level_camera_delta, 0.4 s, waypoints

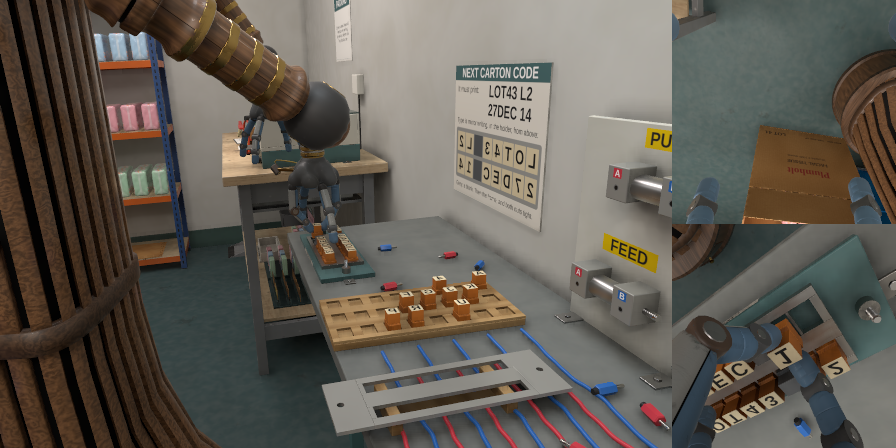R -69 387 1251, 0 100 0, 92 1 38, 15, tips 0 -17 178, 115 0 177, 0 18 179, -115 0 177. L -213 248 1605, 0 100 0, 93 0 -37, 195, tips 0 110 179, 110 0 179, 0 -110 179, -110 0 179. Base. Camera 1271, -1 30 96, 100 5 0

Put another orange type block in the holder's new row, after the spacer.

R500506498500500500486t500511494i500500500m498483491r500500500 L500500500 B500500500
